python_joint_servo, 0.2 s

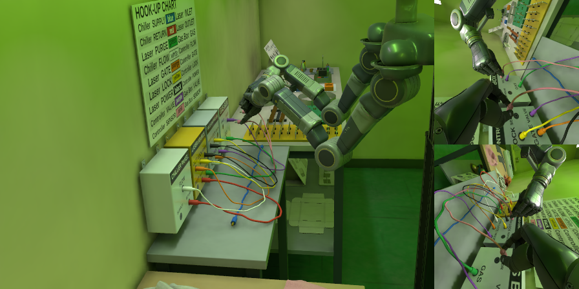R joints 40 42 -15 83 66 -96 -102, 570 -289 212, 64 8 -76, 2 99 12, 1, tips 12 34 124, 17 57 126, 7 45 63, -10 43 56, -22 42 51. L joints -32 42 1 83 17 -70 -67, 563 -143 215, 64 -8 -76, -2 99 -12, 1, tips 14 -35 124, 16 -57 126, 7 -45 63, -10 -43 56, -22 -42 51. Torso joints 648. Base. Camera 266 1499 730, 23 -91 -34, -97 -21 -8
right.servo_j([0.692, 0.735, -0.257, 1.455, 1.158, -1.668, -1.781])
right.gripper.move(0.001)
right.move_thumb(0.012, 0.034, 0.124)
right.move_index(0.017, 0.057, 0.126)
right.move_middle(0.007, 0.045, 0.063)
right.move_ring(-0.010, 0.043, 0.056)
right.move_little(-0.022, 0.042, 0.051)
left.servo_j([-0.567, 0.732, 0.018, 1.450, 0.303, -1.224, -1.166])
left.gripper.move(0.001)
left.move_thumb(0.014, -0.035, 0.124)
left.move_index(0.016, -0.057, 0.126)
left.move_middle(0.007, -0.045, 0.063)
left.move_ring(-0.010, -0.043, 0.056)
left.move_little(-0.022, -0.042, 0.051)
torso.move(0.648)
base.move(0.000, 0.000, 0.000)

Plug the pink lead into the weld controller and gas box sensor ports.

right.servo_j([0.647, 0.764, -0.259, 1.338, 1.155, -1.592, -1.850])
right.gripper.move(0.000)
right.move_thumb(0.017, 0.051, 0.118)
right.move_index(0.019, 0.040, 0.119)
right.move_middle(0.006, 0.045, 0.063)
right.move_little(-0.021, 0.042, 0.051)
left.servo_j([-0.540, 0.775, 0.024, 1.294, 0.356, -1.104, -1.250])
left.gripper.move(0.000)
left.move_thumb(0.018, -0.061, 0.113)
left.move_index(0.021, -0.031, 0.114)
left.move_middle(0.006, -0.045, 0.063)
left.move_ring(-0.010, -0.044, 0.055)
left.move_little(-0.021, -0.042, 0.051)
